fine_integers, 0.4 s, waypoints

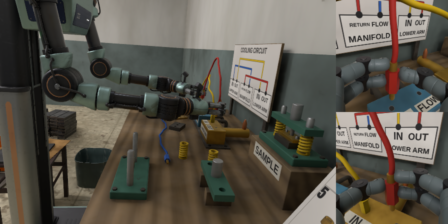R 643 -137 142, 90 44 -7, 44 -90 2, 10, tips 0 -16 130, 12 10 130, -12 13 130. L 653 113 143, 82 -56 -7, -57 -82 -1, 11, tips 0 16 129, 12 -10 130, -12 -13 130. Base. Camera 351 -957 339, 12 96 -26, 99 -10 7
64341,-13653,14196,-20452,-4956,-19213,1016,0,-1555,12985,1152,1010,12995,-1151,1331,13014,65301,11304,14263,19482,-6201,18298,1071,0,1608,12882,1151,-1011,13025,-1152,-1335,12988,0,0,0

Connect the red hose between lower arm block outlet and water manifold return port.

65487,-13664,11622,-20474,-4957,-19191,0,0,-648,12456,1152,410,12670,-1151,641,12705,66495,11212,11679,19532,-6200,18281,0,0,816,12425,1152,-444,12642,-1151,-737,12638,1,-13,1
